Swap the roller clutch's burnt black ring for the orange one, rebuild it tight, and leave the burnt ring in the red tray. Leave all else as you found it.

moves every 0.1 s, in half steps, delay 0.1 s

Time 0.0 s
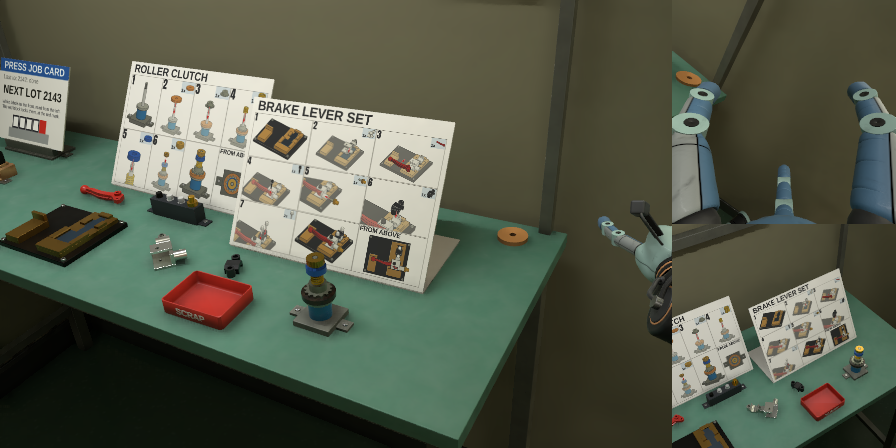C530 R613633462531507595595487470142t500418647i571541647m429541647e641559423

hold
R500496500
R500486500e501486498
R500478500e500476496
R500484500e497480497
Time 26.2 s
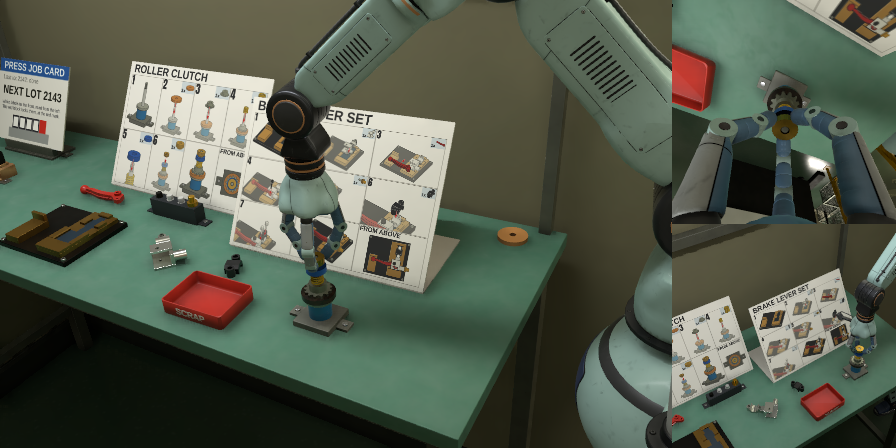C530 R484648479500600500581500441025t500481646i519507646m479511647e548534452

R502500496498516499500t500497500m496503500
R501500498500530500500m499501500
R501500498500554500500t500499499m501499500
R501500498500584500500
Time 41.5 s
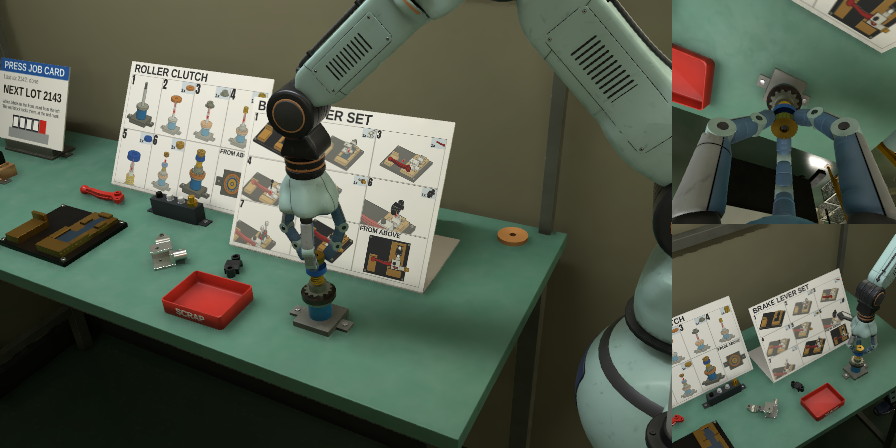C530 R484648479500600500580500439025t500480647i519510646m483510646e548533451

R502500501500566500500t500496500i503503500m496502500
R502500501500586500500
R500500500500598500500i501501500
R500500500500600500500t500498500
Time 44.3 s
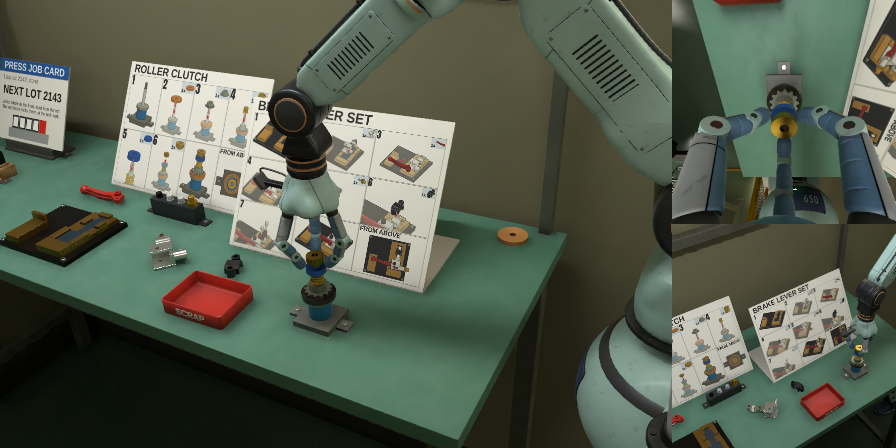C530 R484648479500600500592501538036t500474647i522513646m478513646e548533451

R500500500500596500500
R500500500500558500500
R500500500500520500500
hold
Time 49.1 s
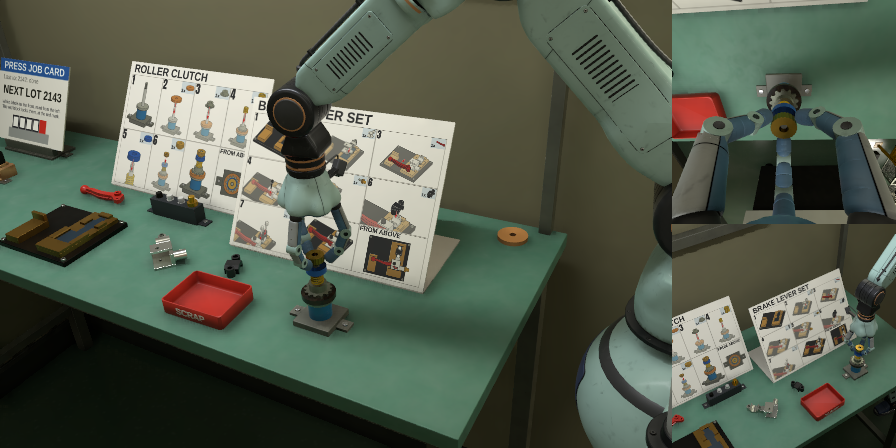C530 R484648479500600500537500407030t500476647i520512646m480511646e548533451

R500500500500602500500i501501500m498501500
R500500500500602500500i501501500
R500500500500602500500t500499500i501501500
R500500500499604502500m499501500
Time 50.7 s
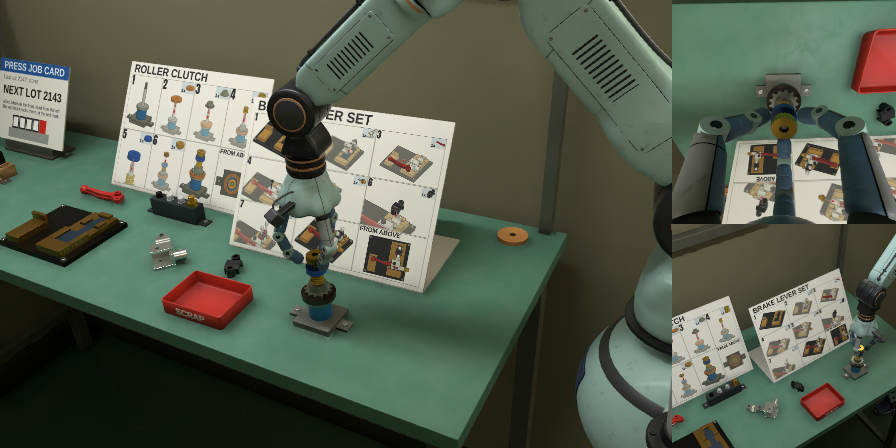C530 R484648479500600500463500593036t500474647i522513646m477513646e548533451

R500500500499602502500
R500500500500602500500
R500500500500602500500
R500500500500602500500
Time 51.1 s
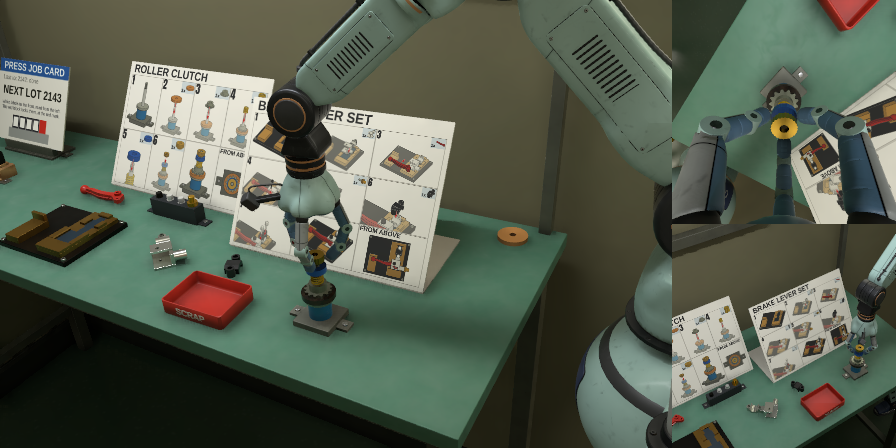C530 R484648479500600500539500592036t500474647i522513646m477513646e548533451

R500500500499602502500
R500502500499602502500
R500500500500604500500
R500500500500604500500
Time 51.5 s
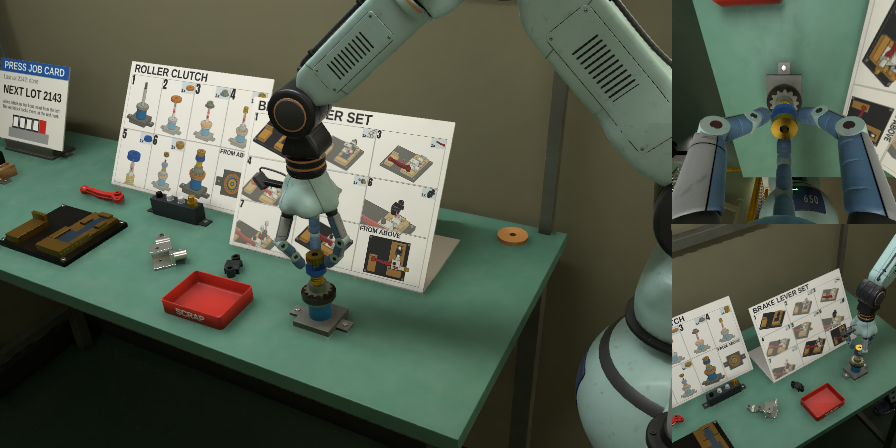C530 R484648479500600500593500538036t500474647i522513646m477513646e548533451

R500500500500594500500
R500500500500558500500
R500500500500520500500
hold
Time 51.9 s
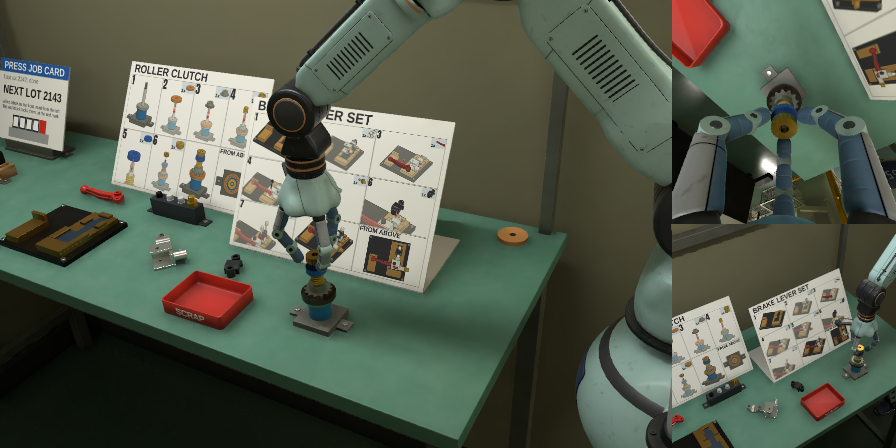C530 R484648479500600500599500483036t500474647i522513646m477513646e548533451

hold
R500500500500496500500t500505500i496498500m504498500
R500500500500494500500
R500500500500488500500t500505500
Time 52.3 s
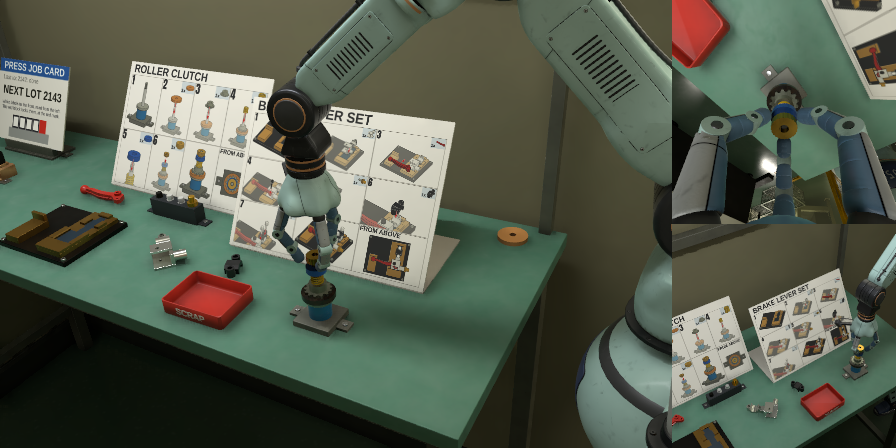C530 R484648479500600500599500485032t500477647i521512646m479512646e548533451

R500500500500478500500t500504500i496498500m504498500
R500500500500456500500t500502499i498499499m501499499
R500500500500432500500t500505497i494496497m506497497
R500500500500412500500t500508496i491493495m510495495
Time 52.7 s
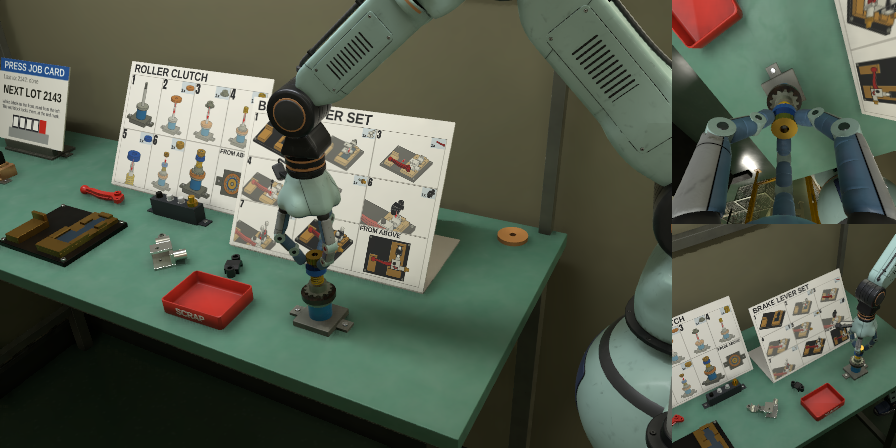C530 R484648479500600500599500511027t500479647i518511647m481511646e548533451

R500500500500402500500t500509496i490492495m511495495
R500498500501398498500t500509496i489492494m512494494
R500498500501394498500t500509496i489492494
R500498500500396500500
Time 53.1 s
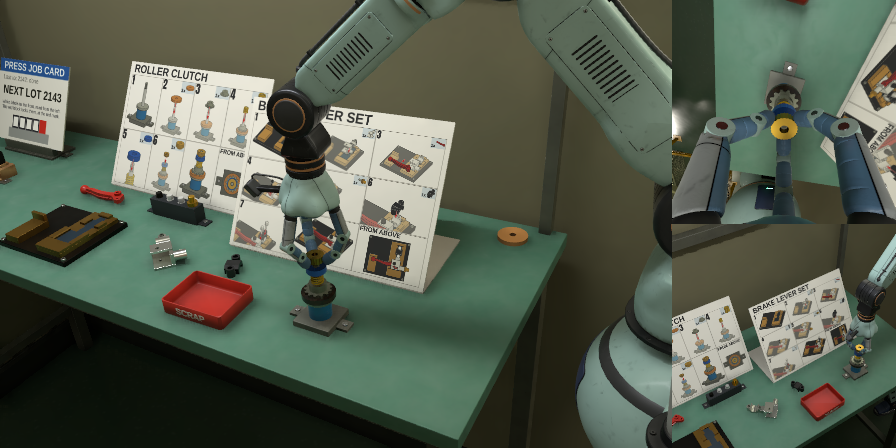C530 R484648479500600500565500576024t500480646i517511646m482510645e548533451

R500498500500396500500
R500498500500394500500
R500498500500394500500
R500498500500396500500
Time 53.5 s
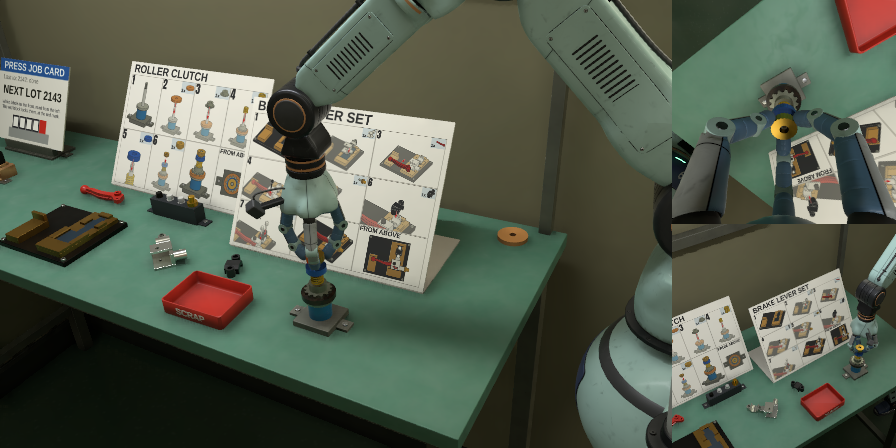C530 R484648479500600500491500600024t500480646i517511646m482510645e548533451

R500498500500396500500
R500498500501396498500
R500498500501396498500
R500498500500394500500
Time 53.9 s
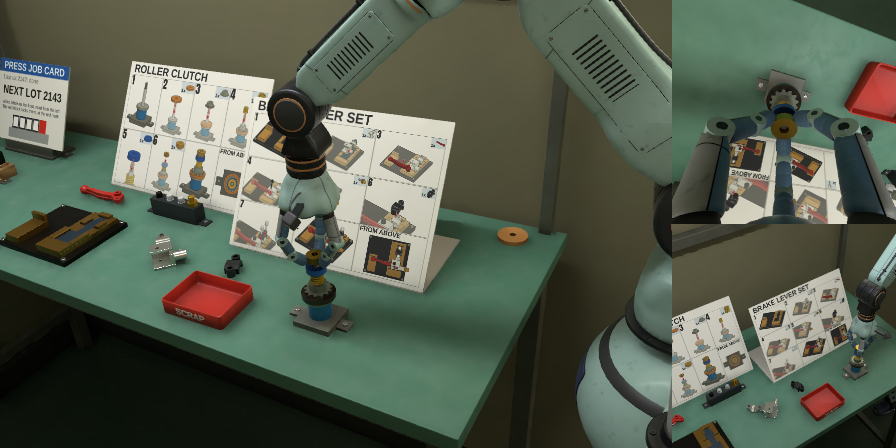C530 R484647479500600500417500556024t500480646i517510646m482510645e548533451

R500500500500394500500
R500500500500396500500
R500500500500396500500
R500500500501394498500
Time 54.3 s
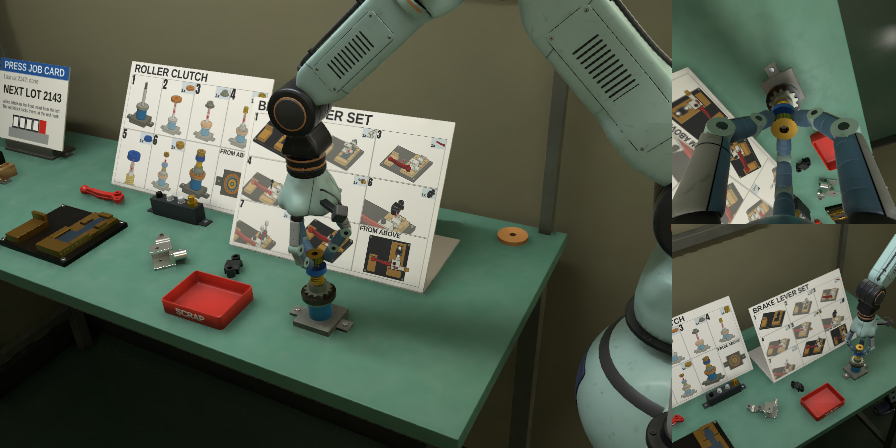C530 R484647479499600500401499490024t500480646i517510646m483510645e549533451

R500500500501394498500
R498500499500396500500
R500500500500396500500
R500500500502394501500i489492494m511495495
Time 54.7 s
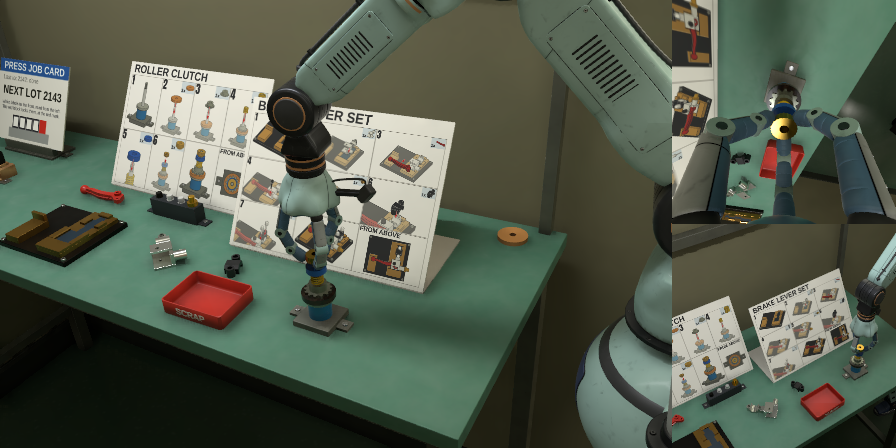C530 R484647479500600500438500421024t500480646i518510646m483510645e548533451

R500500500502394501500
R500498500500396500500
R500498500501402498500
R500496500501440498500
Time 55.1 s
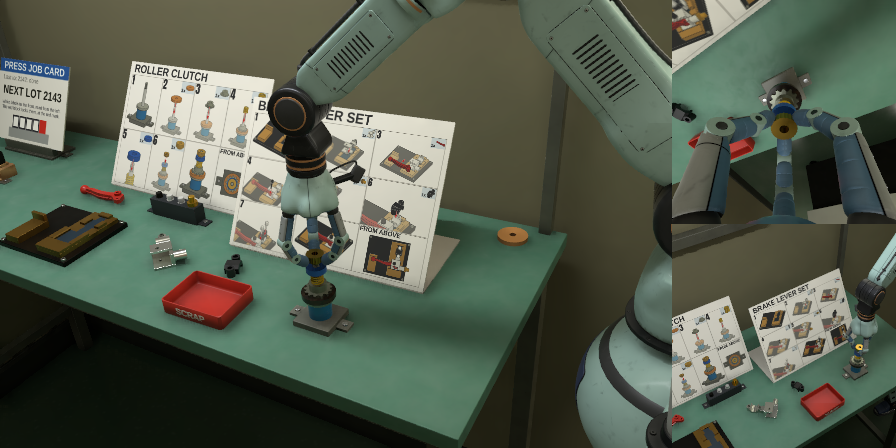C530 R484647479500600500512500401024t500480646i518510646m483510645e549533451

R501494498500478500500
hold
hold
hold
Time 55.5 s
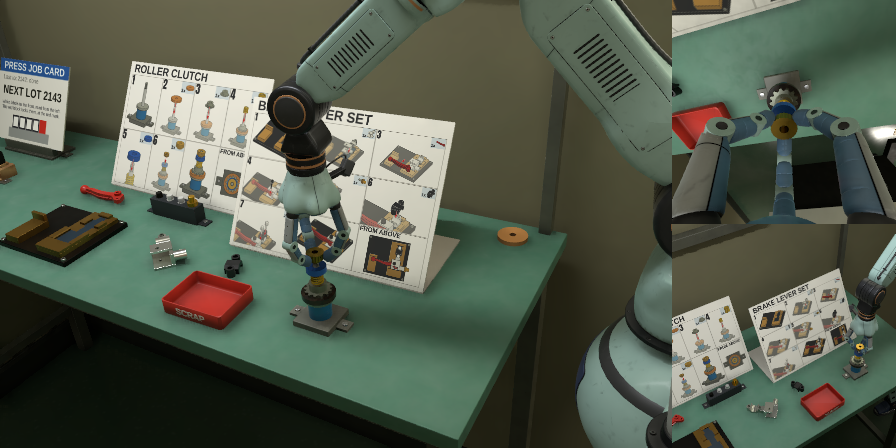C530 R484647479500600500531500405024t500480646i518509646m483510645e549533451

R500490500
R502480501500504500500
R520474500500518500500
R542476500500536500500
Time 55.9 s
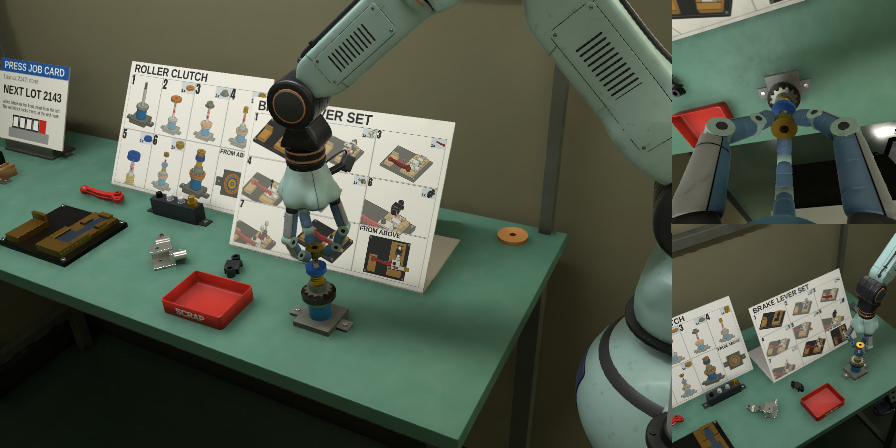C530 R486643479500600500525500403024t500480646i518509646m483510645e551531450

R570490502500558500500
R591506503500578500500
R597520501498588499500i488493494m510494496
R595532500498590499500
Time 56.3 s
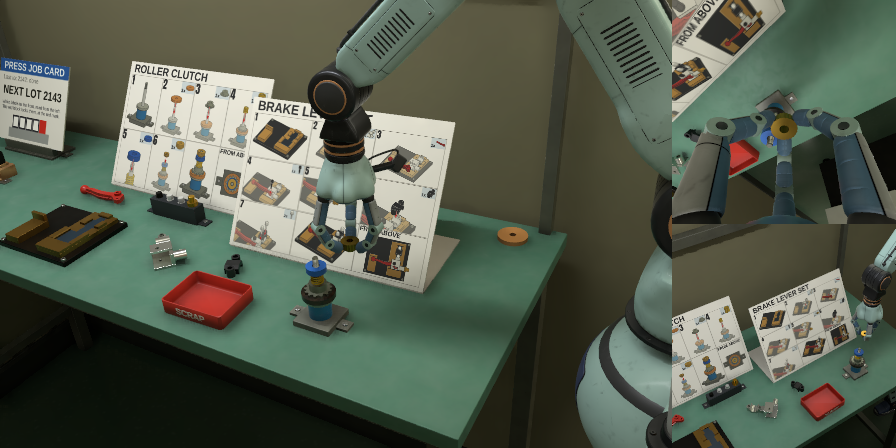C530 R501643479499600500479500402024t500480646i518509646m483510645e559525449

R572558501500582500500
R546584501501570498500
R522598501499556497500
R504596500498544499500
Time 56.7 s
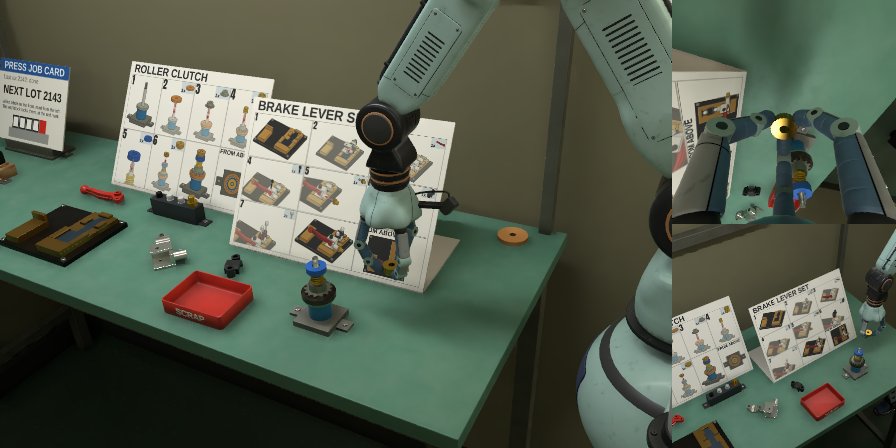C530 R515658479500600500429500430024t500480646i517510646m483510646e562525451

R500578500500532500500
R500552500502520501500
R501532498502512501500
R501522498500506500500
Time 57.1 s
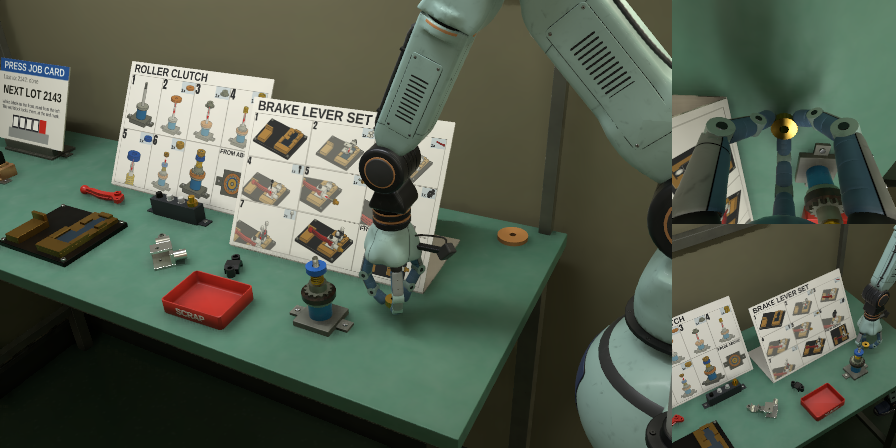C530 R515673479500600500415500447024t500480646i517510646m483510646e551533458

R500516500
R500514500
R500510500
hold
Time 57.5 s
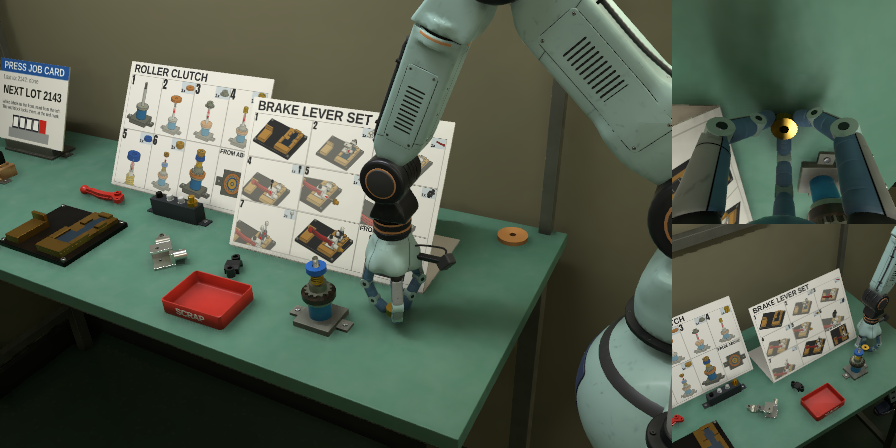C530 R515677479500600500414500449024t500480646i517510646m483510646e549536459

hold
Rt500507497i491494495m508495496
Rt500502499i497498499m503498499
Rt500499500i501501500m499501500
Rt500497500i503502500m497502500
Rt500495500i504502500m496503500
Rt500488500i510506500m490506500
Rt500490501i508505501
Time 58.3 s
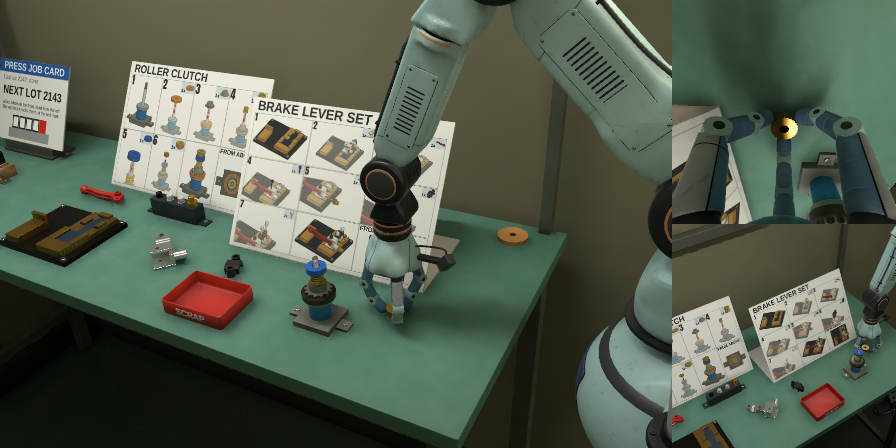C530 R515677479500600500414500449030t500477646i520512646m480512646e549536459

Rm494503501
hold
Ri502501500
R500500500
R500498500i502501500m499500500
R500494500i501500500
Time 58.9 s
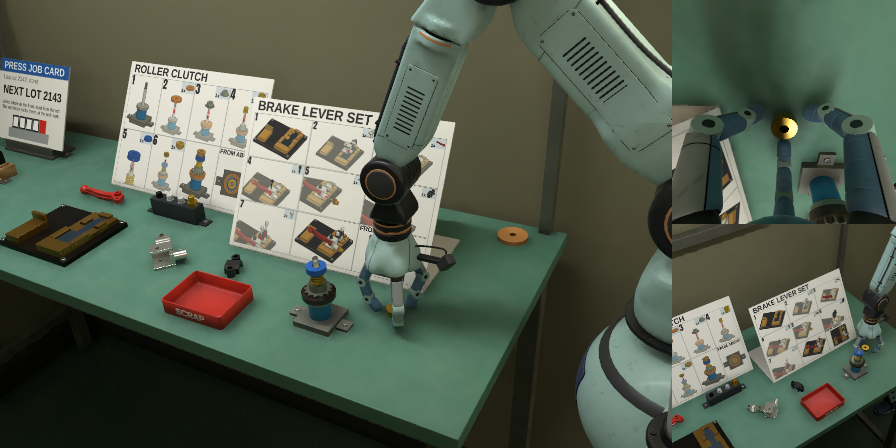C530 R515677479500600500414500449049t500467647i528516646m472516647e549536459

R500478500
R500456500
R502430501i499500500
R500412500
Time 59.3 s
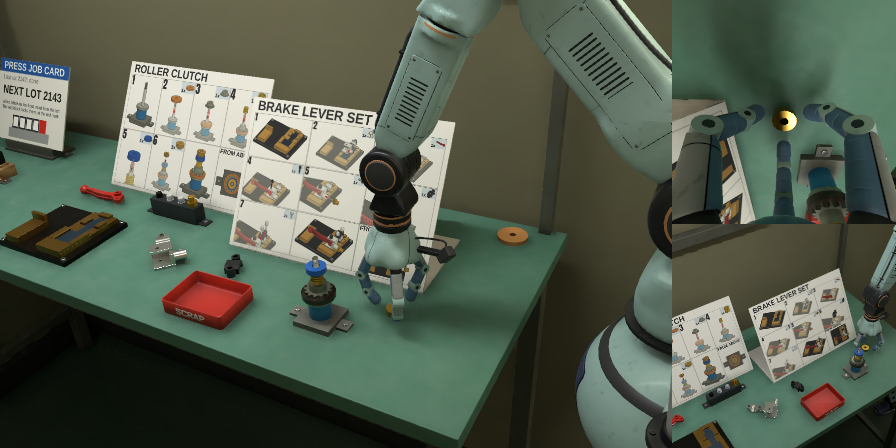C530 R515672479500600500414500449050t500467647i529516646m471516647e552533457

R498404499
R489404499
R467416500500496500500
R445434501500494500500
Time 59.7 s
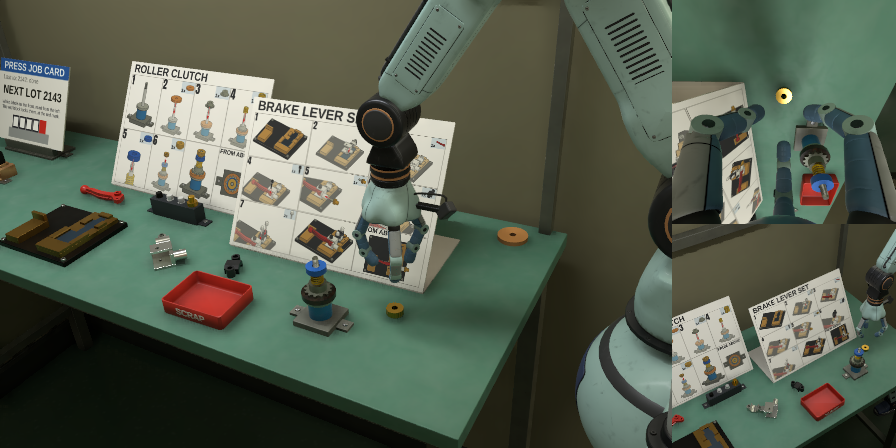C530 R514651479500600500414500449050t500467647i528516646m471516647e564523450

R421460499498492499500
R406484498498490499500
R405498500500490500500
R412506499500490500500
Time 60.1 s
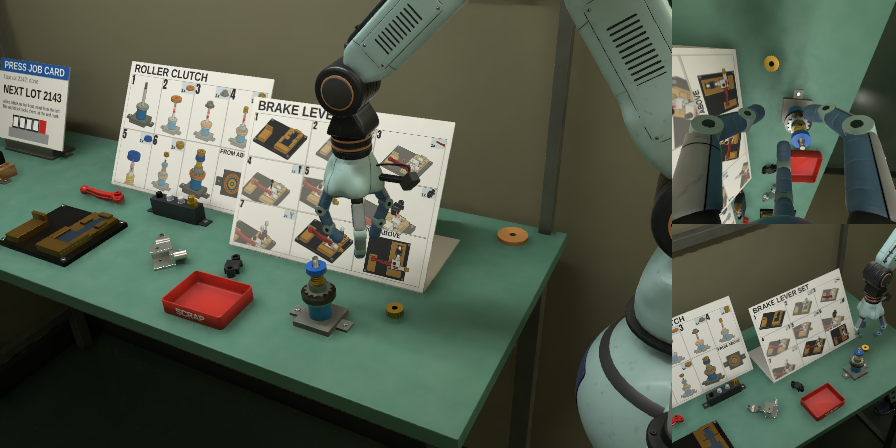C530 R498641479500600500417500444050t500467647i528516646m471516647e560525449

R439526498500492500500
R465544499
R486546502
R497540501
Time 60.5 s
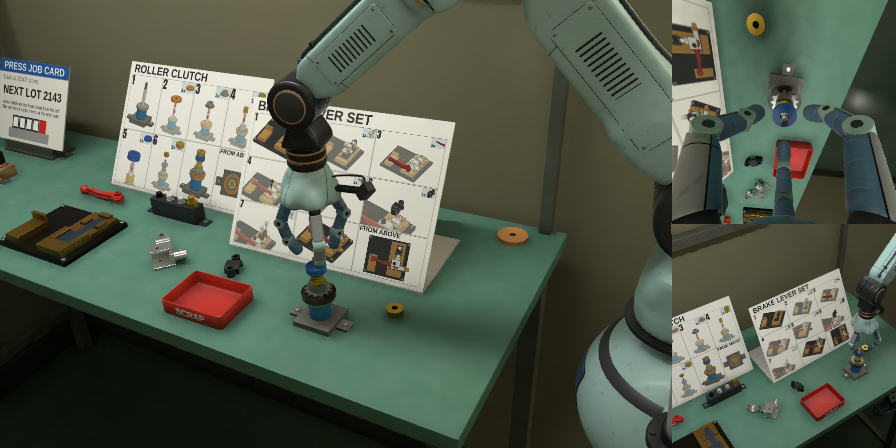C530 R484646479501600500421501439050t500467647i528516646m471516647e549533451

R500524500
hold
hold
hold
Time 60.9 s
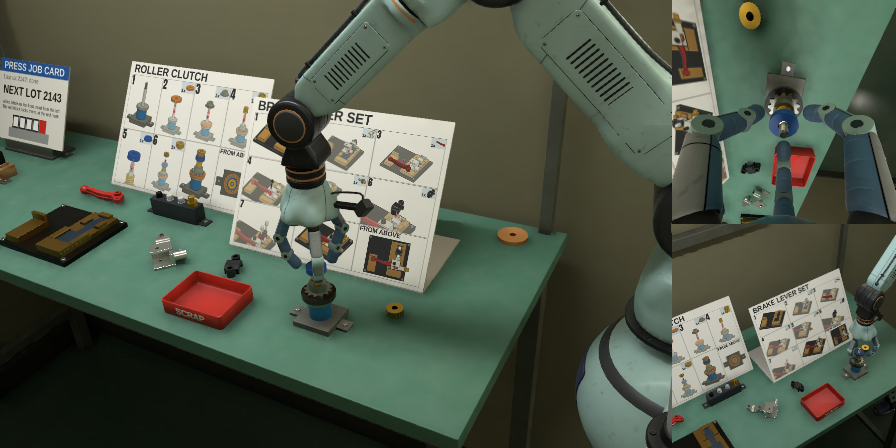C530 R484652479500600500421500439050t500467647i528516646m471516647e546535452

Rt500506500i496498500m505498500
hold
Rt500506500i496498500m505498500
Rt500506500i496498500m504497500
Rt500506500i496498500m504497500
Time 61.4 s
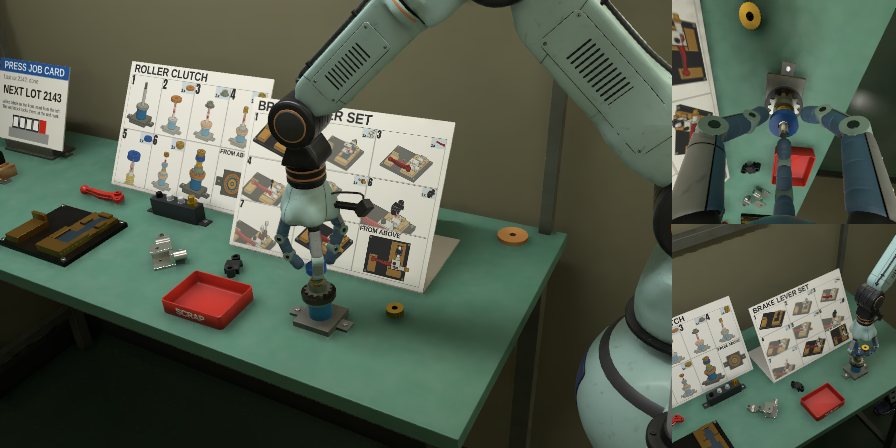C530 R484652479500600500421500439040t500473647i525515646m475514647e546535452

Rt500506500i496498500m504497500
Rt500506500i496497500m505497500
Rt500500499i496497500m505498500
Rt500502499i500499500m502499499
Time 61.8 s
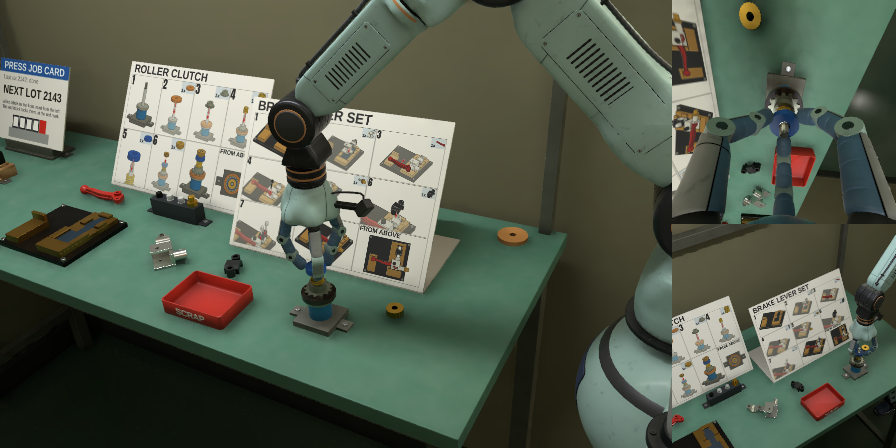C530 R484652479500600500421500439030t500479648i521512647m480512647e546535452

Rt500507497i495497497m506496497
Rt500512496i490494495m511493495
Rt500513494i486493493m514492493
R500494500t500512495
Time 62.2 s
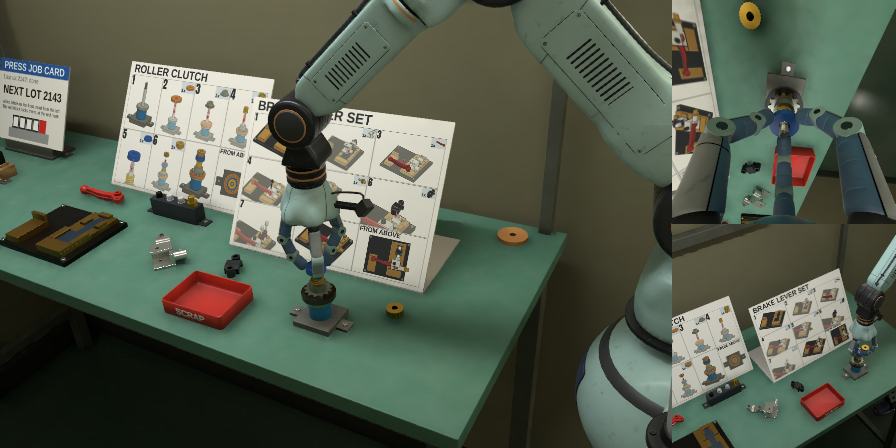C530 R484652479500600500421500439028t500479647i520512646m481511647e546535452

R500482500t500512495i488492494
R500472500m513491493
R500464500
R504462491500498500500
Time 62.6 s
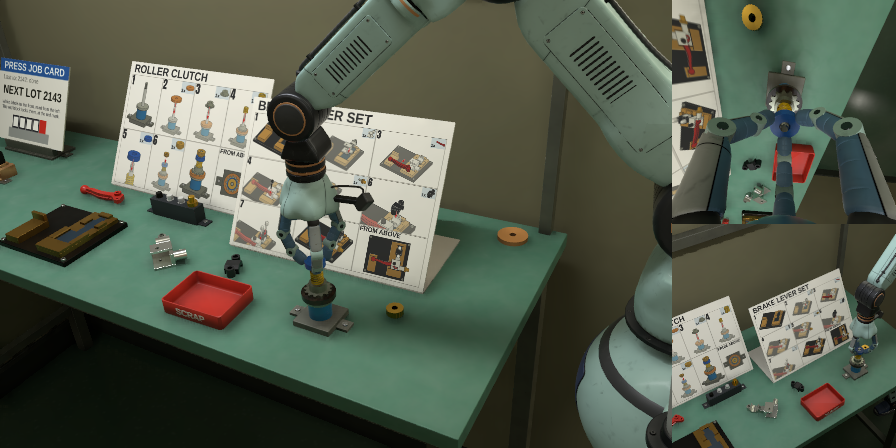C530 R484648479500600500421500439027t500480646i519512646m481511646e548534452

R514468474500494500500
R525480452500490500500
R535496430500486500500
R544506415500484500500
